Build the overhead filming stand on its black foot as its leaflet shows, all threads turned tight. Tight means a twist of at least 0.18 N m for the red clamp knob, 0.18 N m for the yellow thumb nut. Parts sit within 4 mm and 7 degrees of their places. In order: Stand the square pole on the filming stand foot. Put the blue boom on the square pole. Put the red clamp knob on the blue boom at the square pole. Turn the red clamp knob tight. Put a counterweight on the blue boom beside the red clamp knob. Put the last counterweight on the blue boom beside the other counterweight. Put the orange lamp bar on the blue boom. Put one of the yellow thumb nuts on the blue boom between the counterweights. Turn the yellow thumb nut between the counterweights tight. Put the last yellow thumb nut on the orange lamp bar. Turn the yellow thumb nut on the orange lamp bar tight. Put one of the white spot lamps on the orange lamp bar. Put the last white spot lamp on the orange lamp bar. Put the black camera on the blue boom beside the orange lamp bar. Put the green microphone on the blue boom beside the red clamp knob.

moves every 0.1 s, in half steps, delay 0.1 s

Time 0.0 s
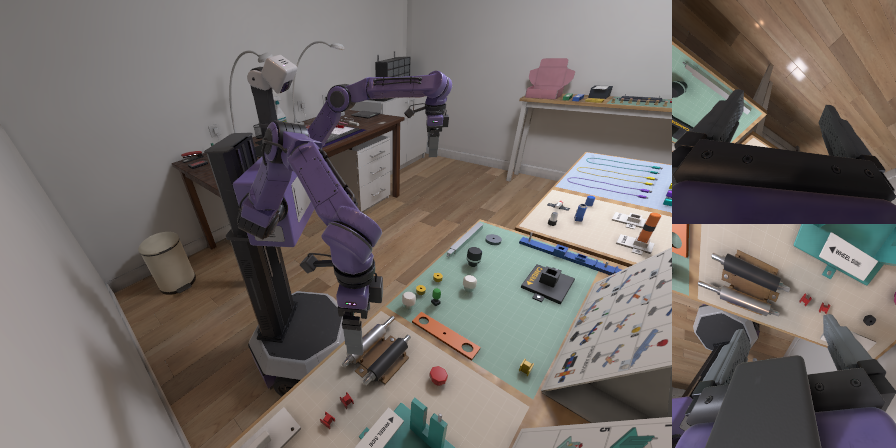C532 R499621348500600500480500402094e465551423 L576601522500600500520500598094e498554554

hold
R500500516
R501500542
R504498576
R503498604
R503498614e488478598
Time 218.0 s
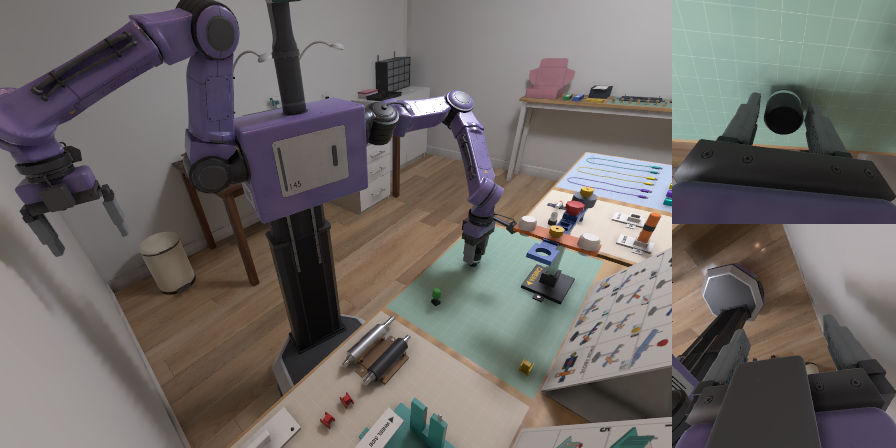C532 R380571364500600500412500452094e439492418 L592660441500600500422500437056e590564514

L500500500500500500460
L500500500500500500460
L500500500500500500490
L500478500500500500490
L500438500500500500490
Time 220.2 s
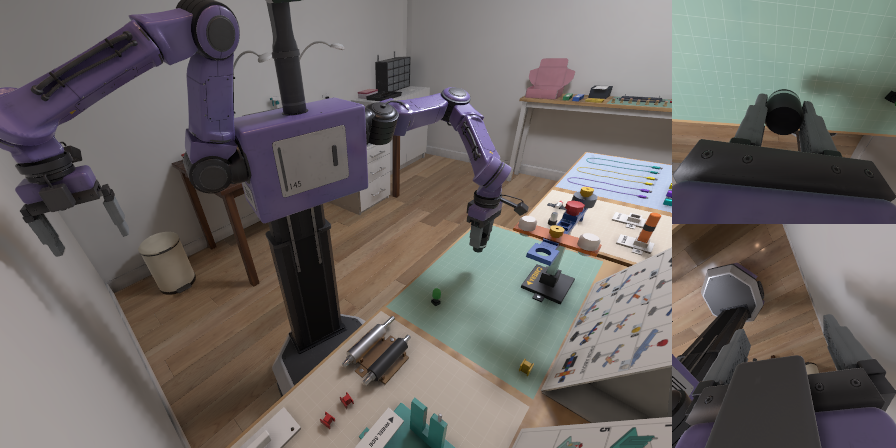C532 R380571364500600500412500452094e439492418 L592641437500600500422500438041e588561517

L493368460500504500500
L489366456500504500500
L485368450500504500500
L484374438500506500500
L484380426
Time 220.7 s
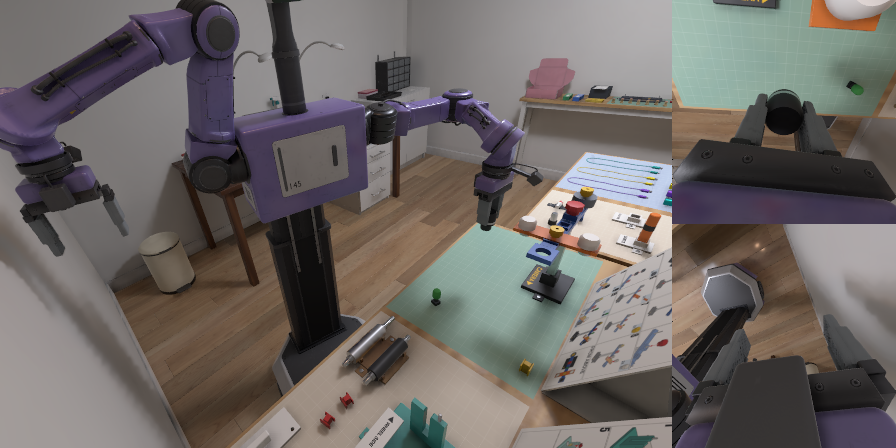C532 R380571364500600500412500452094e439492418 L590615428500600500420500440041e590561513

L486392412500504500500
L491402400500504500500e533498381
L503418388500504500500e523498371
L517436380500504500500
L537460377500504500500
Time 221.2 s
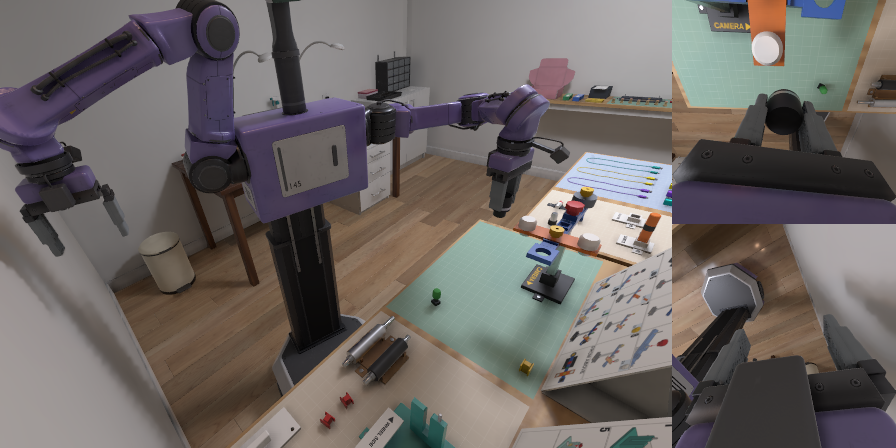C532 R380571364500600500412500452094e439492418 L589595409500600500418500442041e596560493

L553482377498504500500
L563510388498504500500
Re500500502 L564534404498504498500e486524410
L550552433
L533558461498502498500
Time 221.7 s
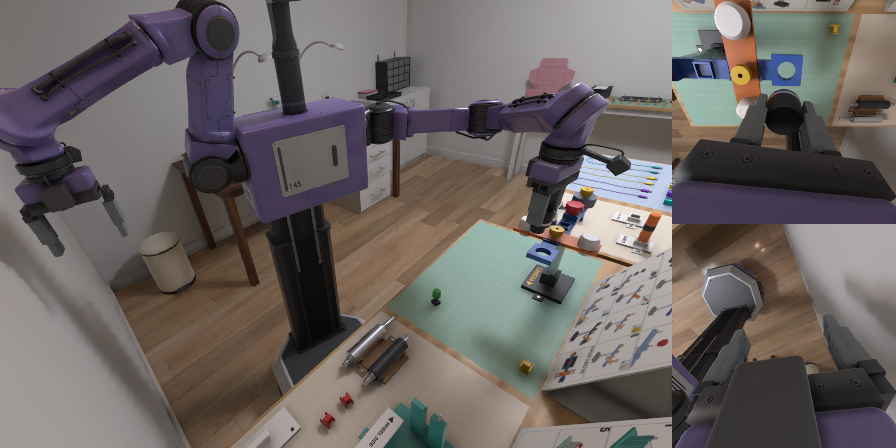C532 R380571364500600500412500452094e439492418 L599594386499600500417499445041e596561469

L516544482
hold
hold
hold
hold
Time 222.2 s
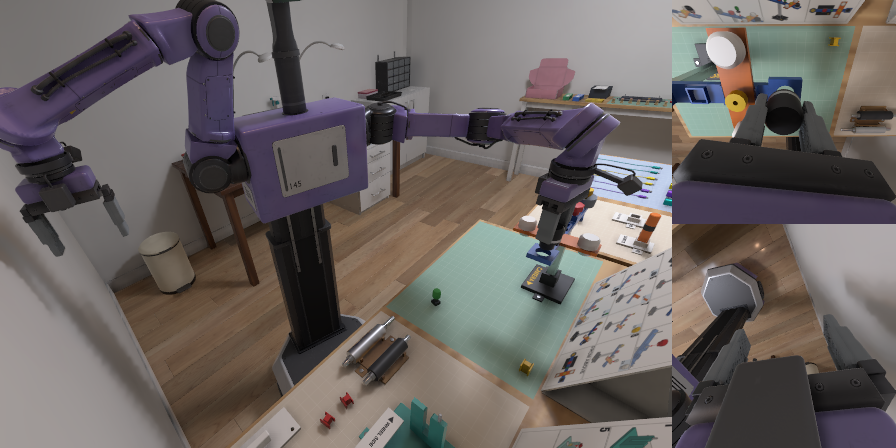C532 R380571364500600500412500452094e439492419 L602601383500600500416499445041e595565464

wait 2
L498508502
L494514502502500498500
L494514502
L496508500
hold
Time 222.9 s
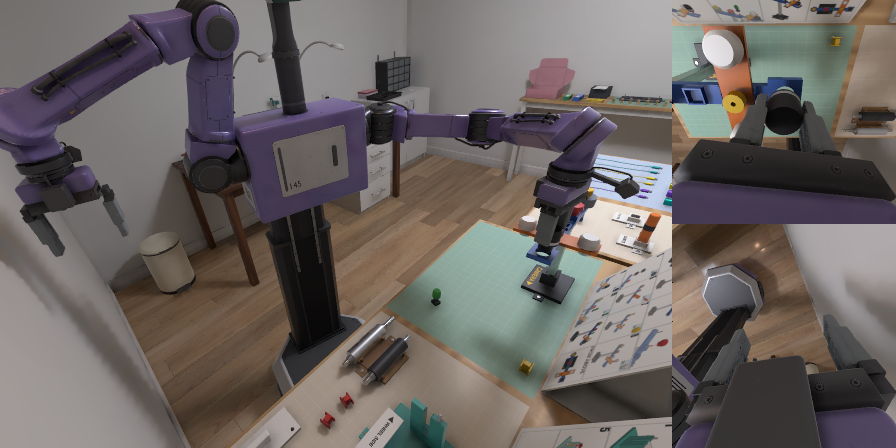C532 R380571364500600500412500452094e439492419 L601603383500600500416500445041e595565465

hold
hold
L500504500
L498510500
L498514500
L498516500
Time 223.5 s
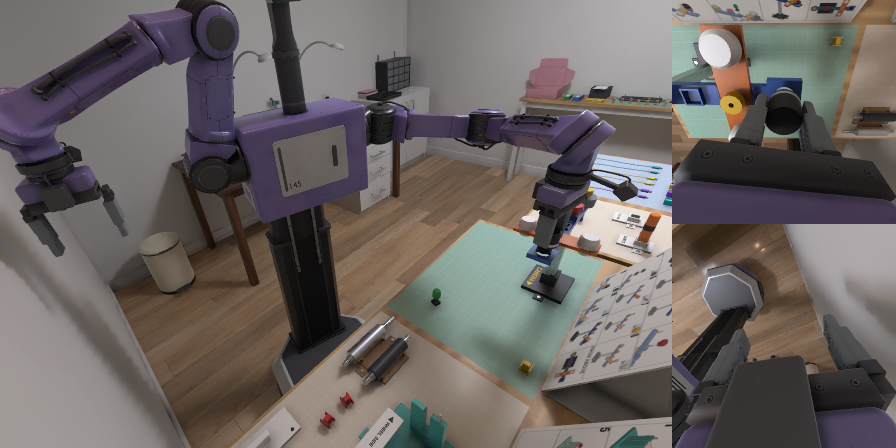C532 R380571364500600500412500452094e439492419 L601604383500600501416501445041e595566465

hold
L500506502
hold
hold
hold
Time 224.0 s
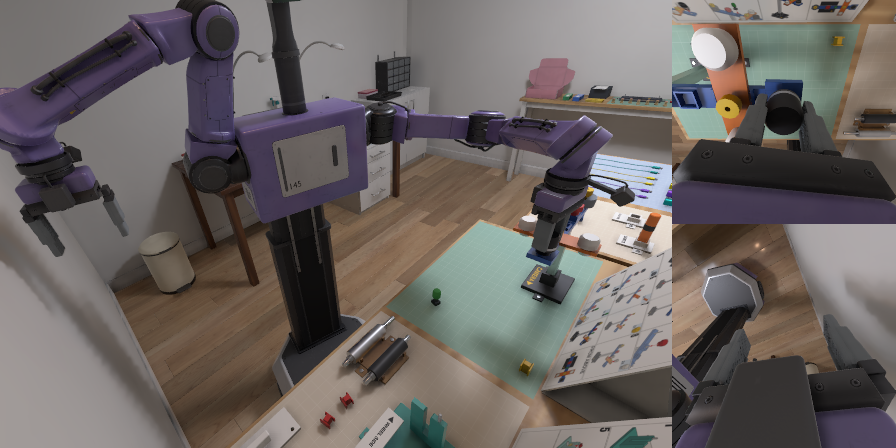C532 R380571364500600500412500452094e439492419 L601606383500600501416501445041e595566465

L500512500
L500522500
L500522500
hold
hold
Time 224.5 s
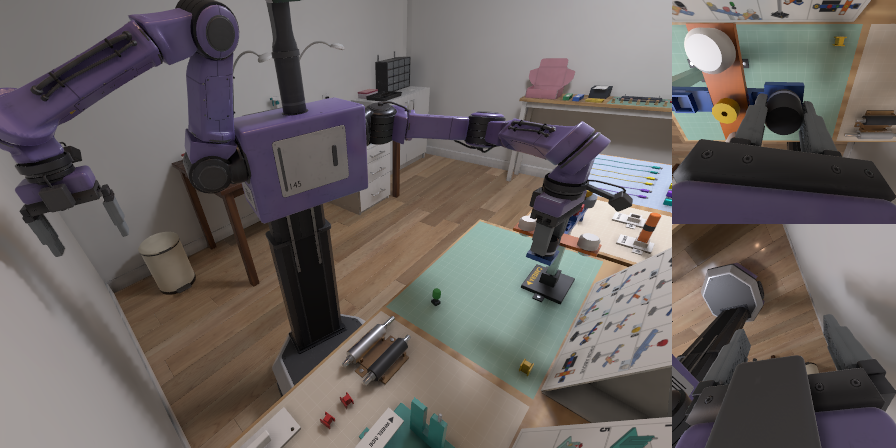C532 R380571364500600500412500452094e439492419 L601608383500600501416501445041e595567465

hold
hold
L500500500500500500515
hold
hold
hold
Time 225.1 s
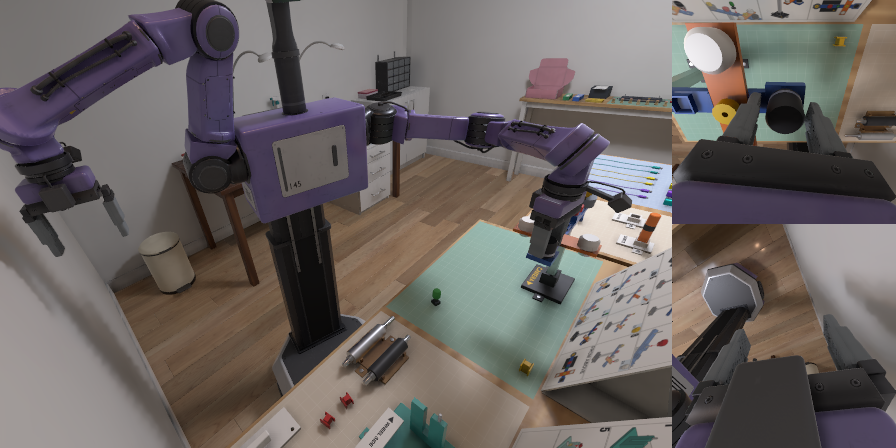C532 R380571364500600500412500452094e439492419 L601609383500600501416501445056e595568465

L500494500
L500472500
L496444502e500482494
L476426509500502500497
L450426519
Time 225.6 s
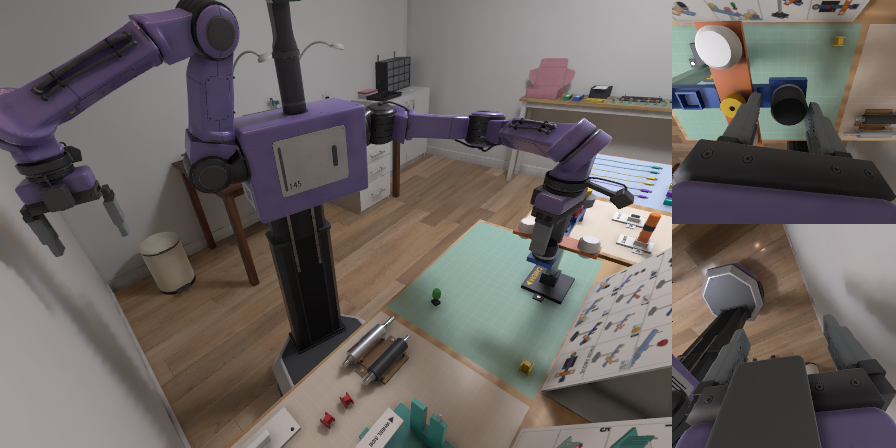C532 R380571364500600500412500452094e439492419 L601606383500600501416501445056e595566465

L421462532500504500500
L401506540502506500496
L393546543502506502500
L393574543502506502497e503532532
L401592540500506502500
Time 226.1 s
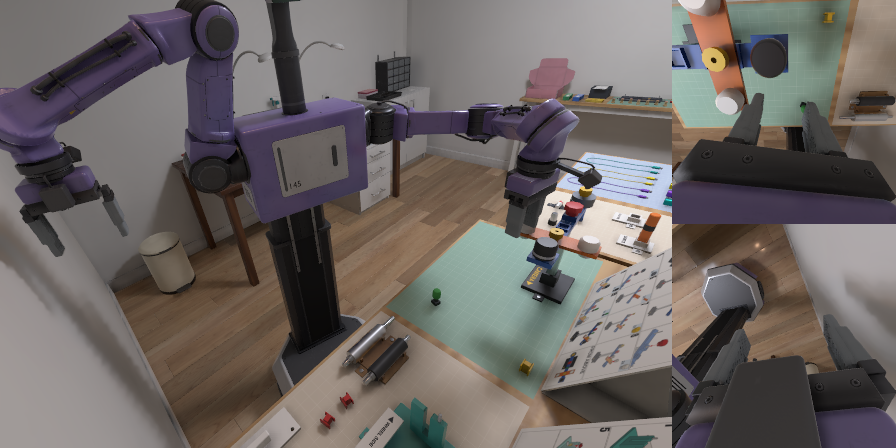C532 R380571364500600500412500452094e439492419 L587600389501600500415501448049e596563470

L407604536500506502500
L415610536500508502500
L417612534500508502500
L419612534500508502500e494546512
L421614534498506502500e492548510
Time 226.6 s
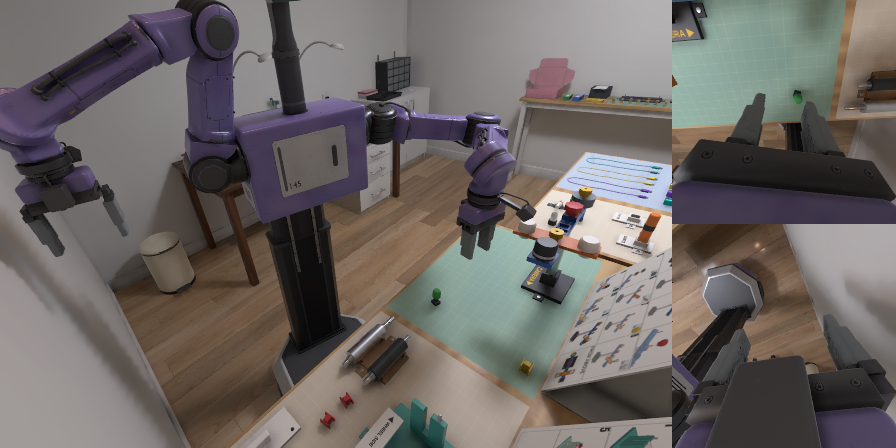C532 R380571364500600500412500452094e439492418 L568620396500600501413501451046e596571475

L425614530498506502500e490552506
L435612526498506502500e488550502
L452600519e488546500
L470584511500504500500
L486556508
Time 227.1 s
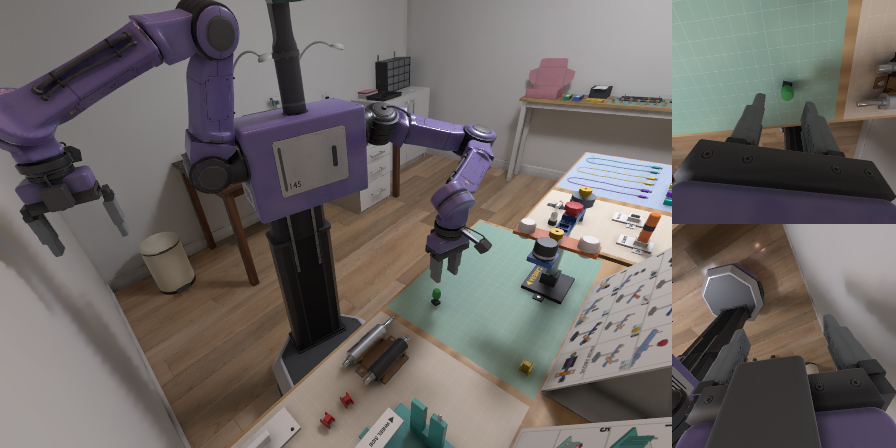C532 R380571364500600500412500452094e439492419 L555643402500600500411500455046e594581476

hold
hold
hold
hold
L500530500500500500491
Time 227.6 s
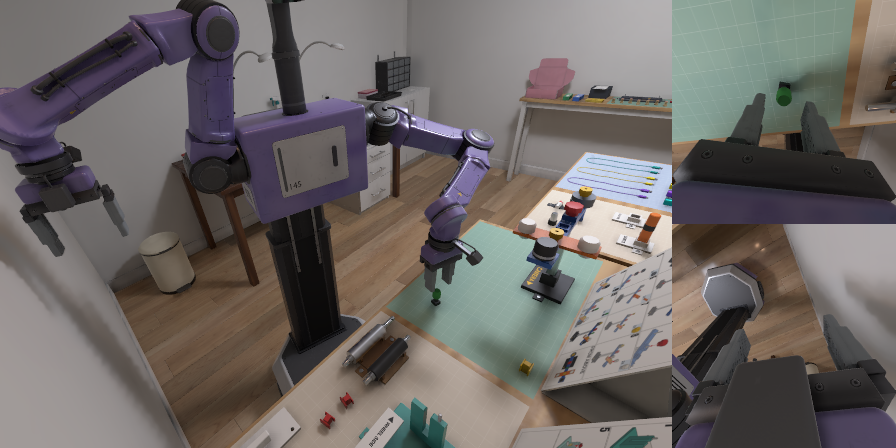C532 R380571364500600500412500452094e439492419 L553650402500600500410500456046e593584475

L498558502500500500490
L498566502
L500554502
L500534502e494518504
hold
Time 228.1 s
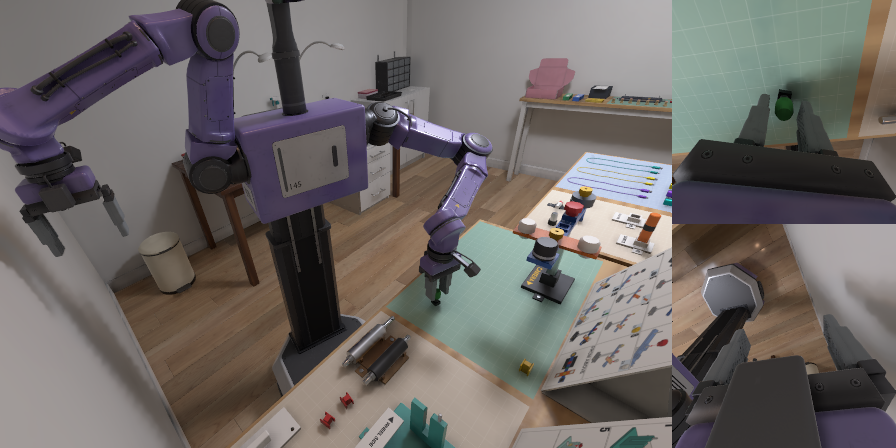C532 R380571364500600500412500452094e439492419 L553659403500600500410500456036e592587475

hold
hold
hold
L500500500500500500464
hold
L500500500
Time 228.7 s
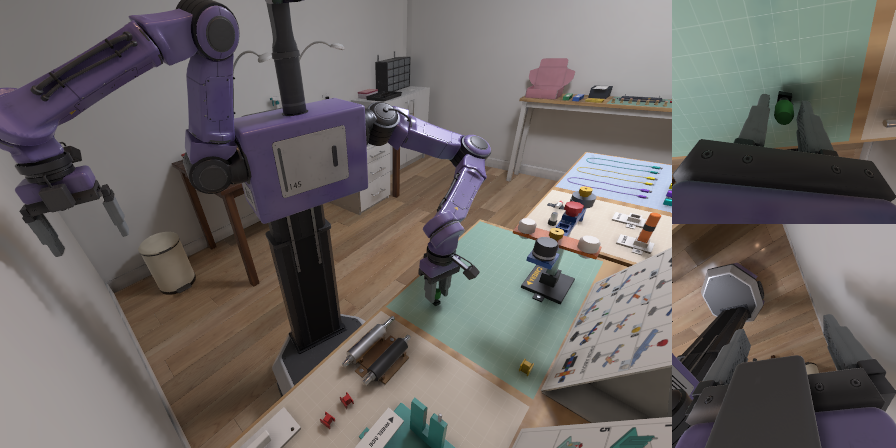C532 R380571364500600500412500452094e439492419 L553660403500600500410500456027e592588475

hold
L500494500
L500460500
L500426500
L500428500
L500454500
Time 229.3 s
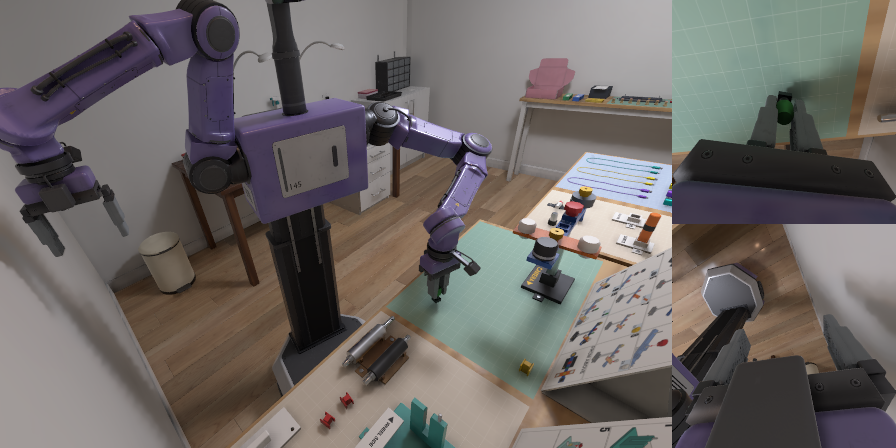C532 R380571364500600500412500452094e439492419 L553656403500600500410500456020e592586475

hold
hold
hold
hold
L520478499500498500500
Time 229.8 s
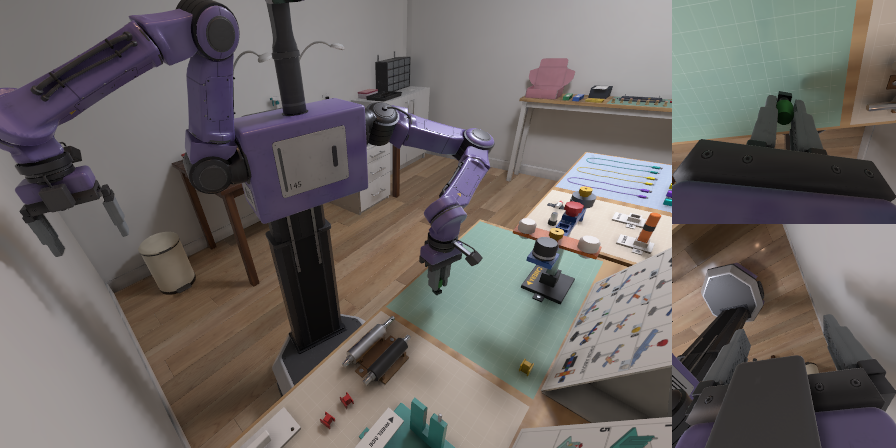C532 R380571364500600500412500452094e439492419 L553650403500600500410500456020e593583475

L540456495500496500500e508480518
L562424490500494500500e511466522
L574404486500492500500e511460520
L578386482500490500500e512452512
L579378480500488500500e510452506
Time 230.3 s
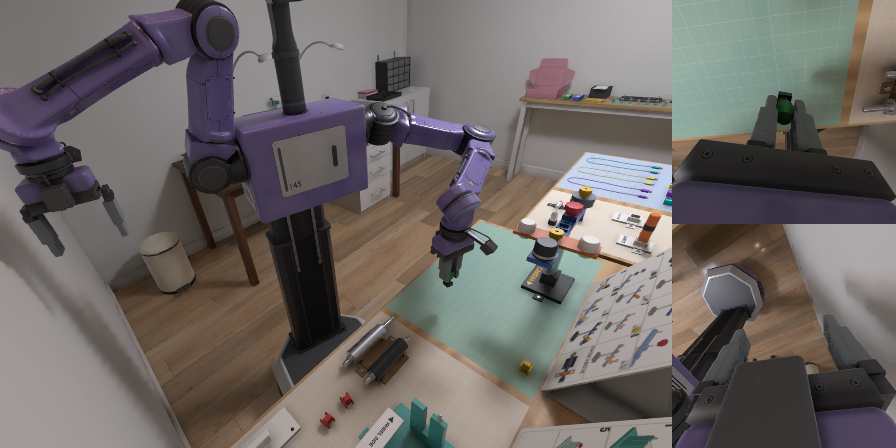C532 R380571364500600500412500452094e439492419 L560640401500600500411500454020e595579478

L577374478500488500500
L575372478502488500500
L575372478502488500500
L577372480502488500500
L584376484500488500500e502458486
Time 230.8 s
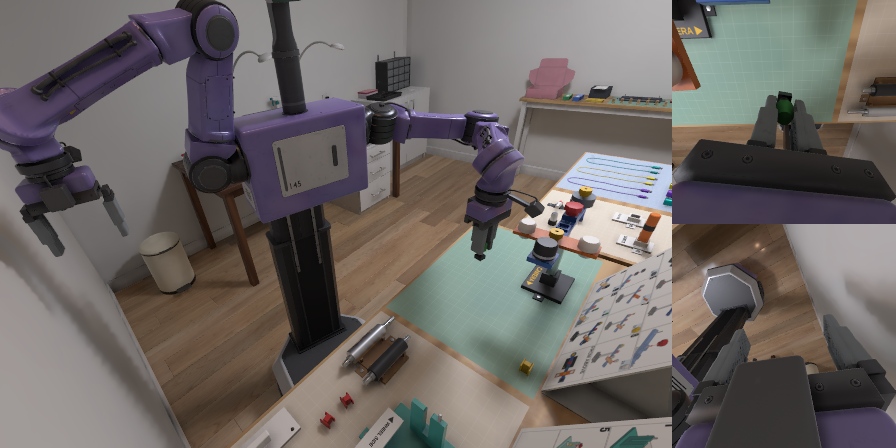C532 R380571364500600500412500452094e439492419 L576615397499600500416500446020e597569478

L592384492500488500500
L606402505500488500500
L620424517500488500500
L633452527500488498500
L637480535500486498500e502498518
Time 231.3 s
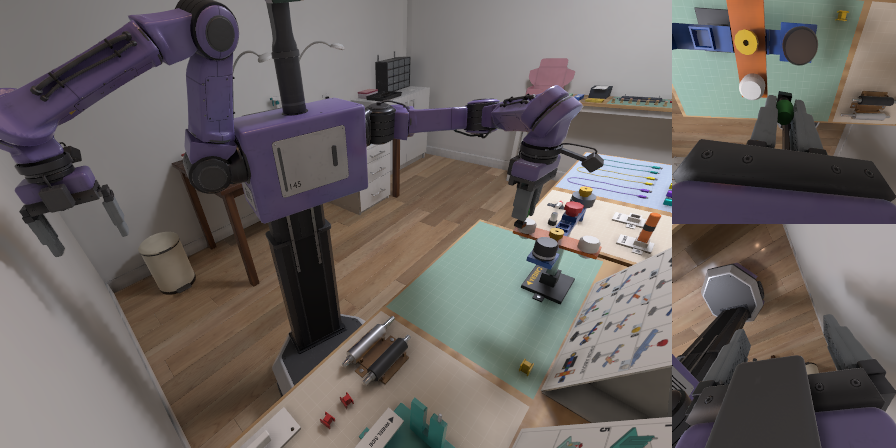C532 R380571364500600500412500452094e439492419 L595594396499600500420499440020e597561477

L633510539500488498500e504510518
L621534541500488498500e500518516
L591550532e500522516
L557558521
L528544509
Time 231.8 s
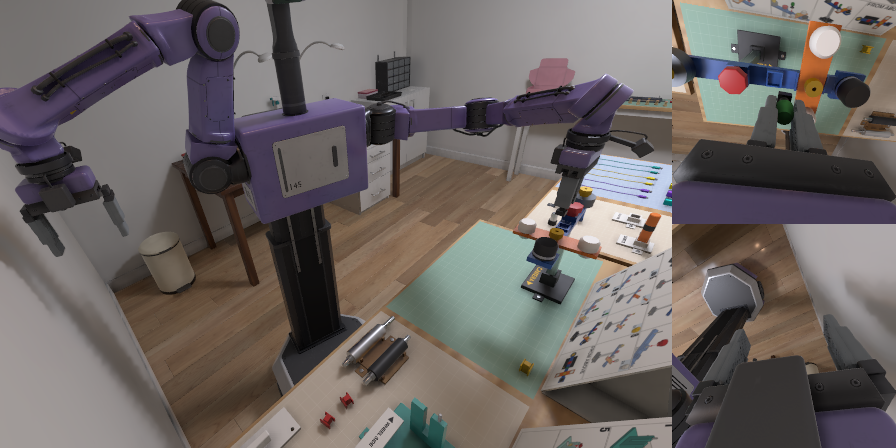C532 R380571364500600500412500452094e439492419 L620595403499600500426500433020e597562480

L510526504
hold
hold
hold
L498504496504496498500
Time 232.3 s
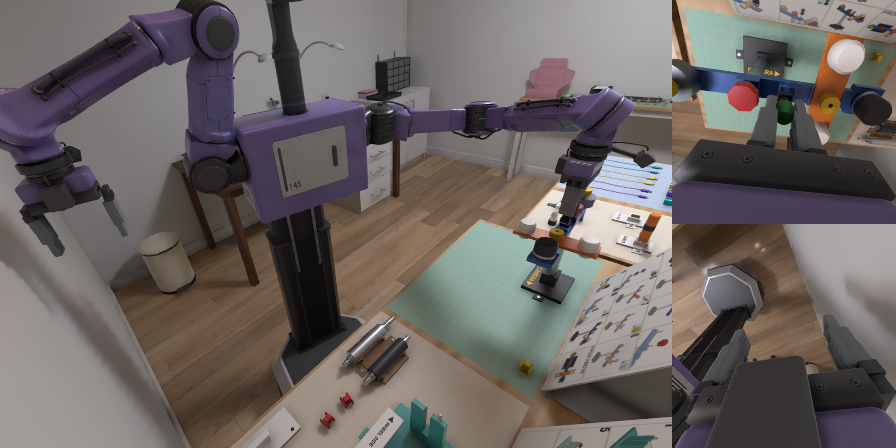C532 R380571364500600500412500452094e439492419 L624600404500600500426500433020e597564481

L496508492506494498500
L494506490506496496500
L496504494
hold
hold
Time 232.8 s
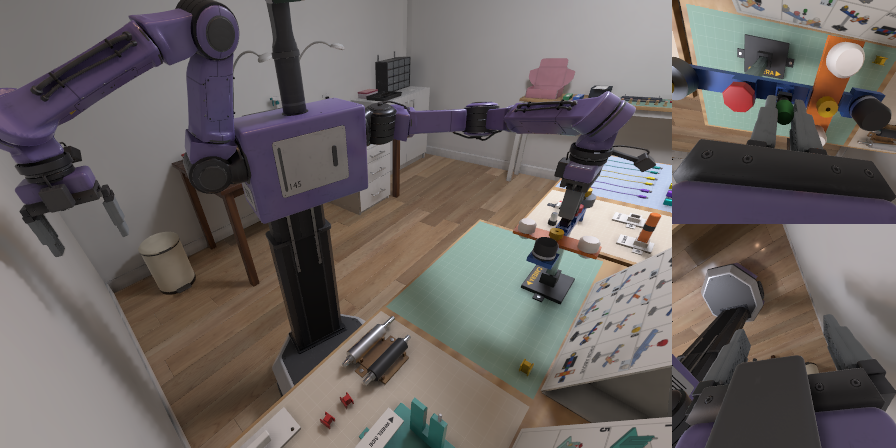C532 R380571364500600500412500452094e439492419 L623601403501600503427503431020e597564479

hold
hold
hold
L500502500
hold
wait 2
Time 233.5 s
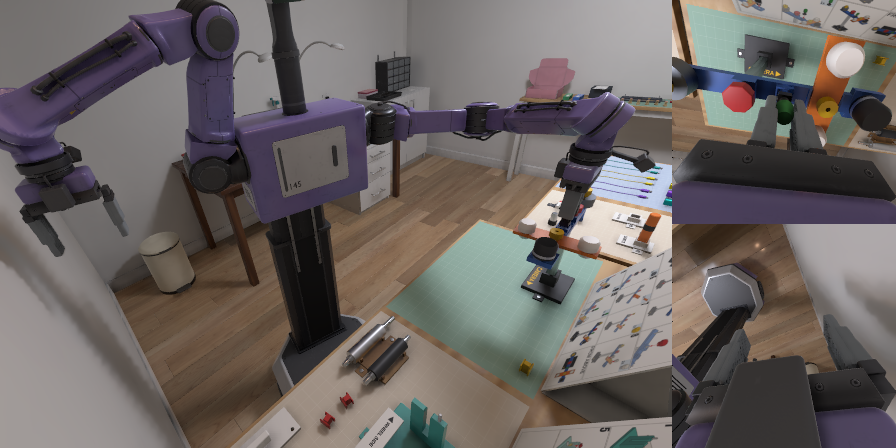C532 R380571364500600500412500452094e439492419 L623602403502600503427503431020e597564479

L500506500
L500510500500500502500
L500514500
L500514500
L500512500
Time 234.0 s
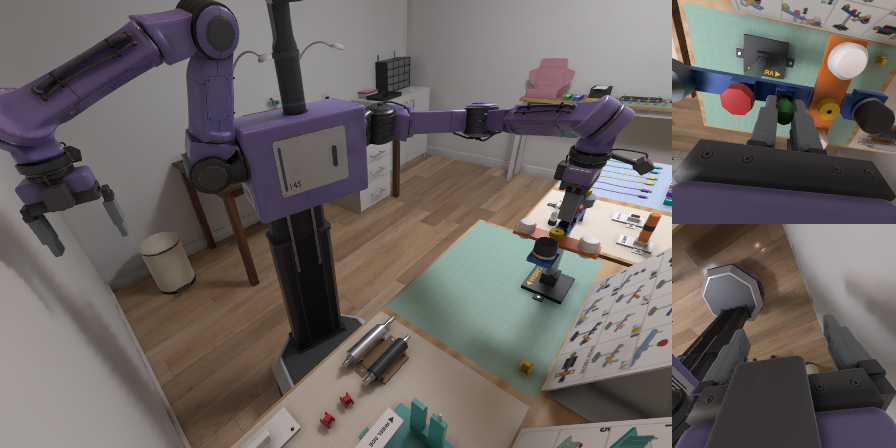C532 R380571364500600500412500452094e439492419 L623603403501600503427503431020e597564479

L500506500
hold
hold
L500500500500500500516
hold
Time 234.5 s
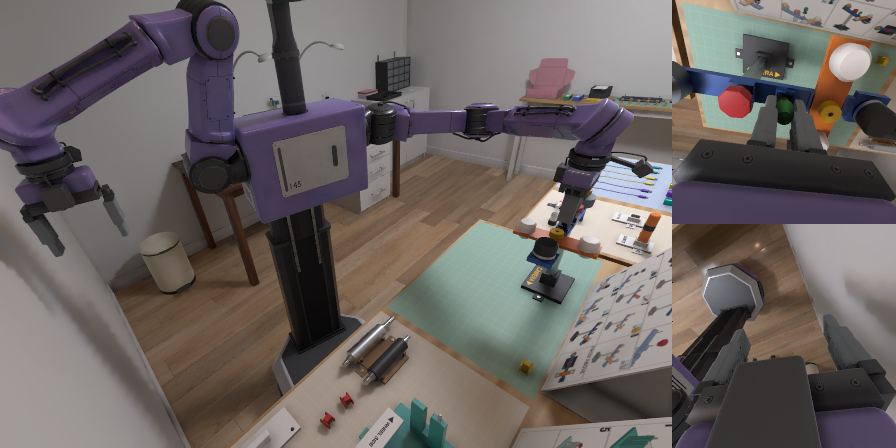C532 R380571364500600500412500452094e439492419 L623604403501600503427503431021e597565480

hold
hold
L500496500
L500474500
L498446504500500500508
L494416514
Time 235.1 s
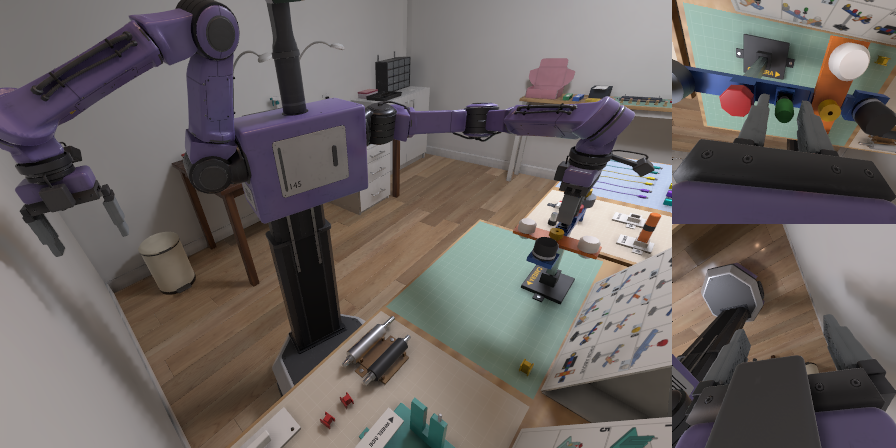C532 R380571364500600500412500452094e439492419 L623603403501600503427503431041e597565479

L487398532500500500512
L474402561
L466414591500500500504
L461430611
L463440619
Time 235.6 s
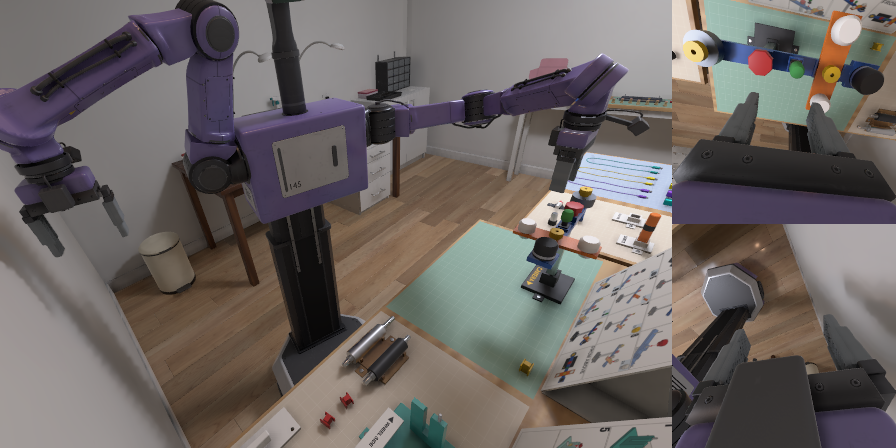C532 R380571364500600500412500452094e439492419 L620586411501600503428503431060e597558486

L467448607
L472456587
L483472556
hold
L498496512
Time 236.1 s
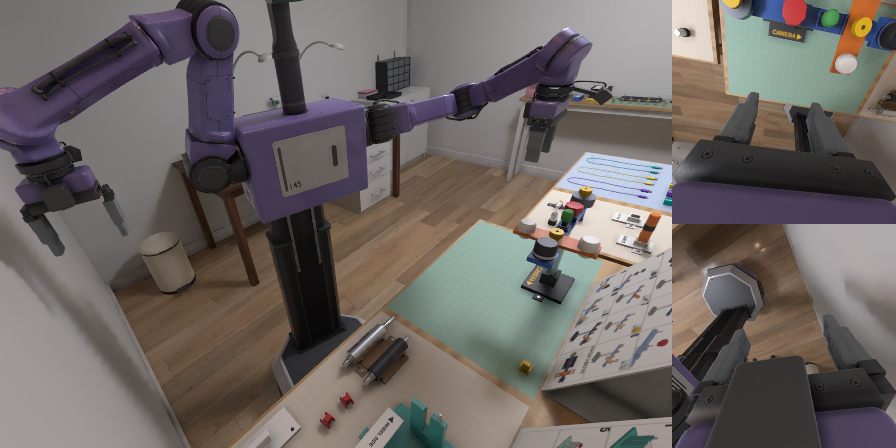C532 R380571364500600500412500452094e439492419 L614575431501600502427503431060e594556502

hold
hold
hold
hold
hold
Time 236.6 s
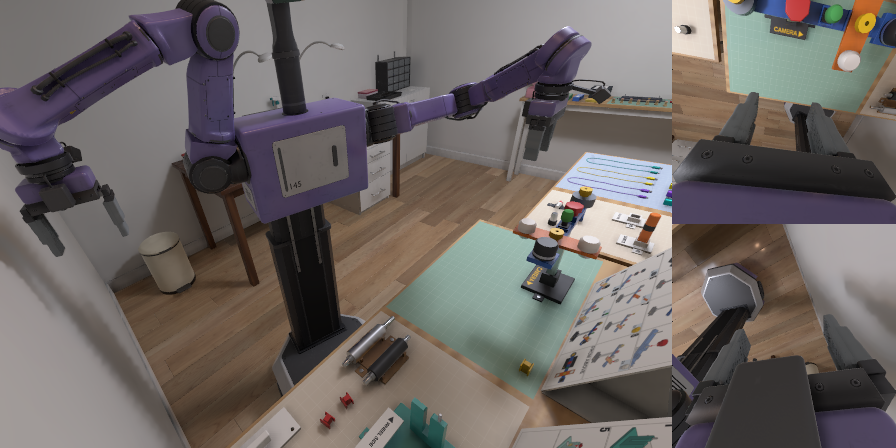C532 R380571364500600500412500452094e439492419 L614575432501600503427503431060e594556503

hold
hold
hold
hold
hold
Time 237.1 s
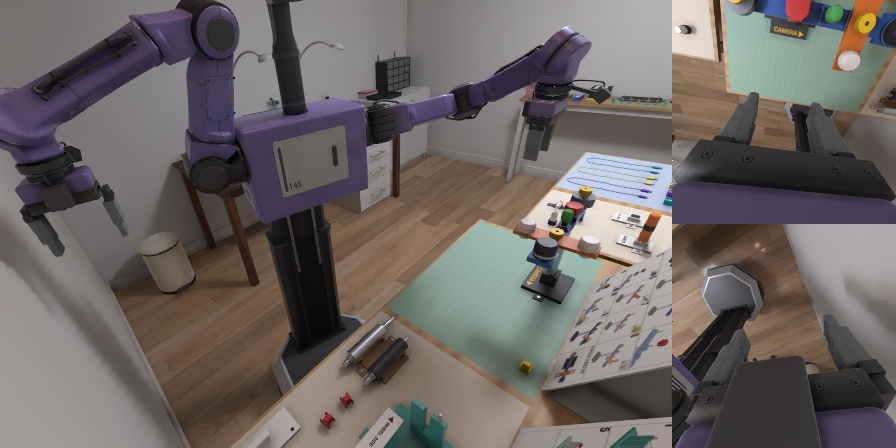C532 R380571364500600500412500452094e439492419 L614575432501600503428503431060e594556503

done
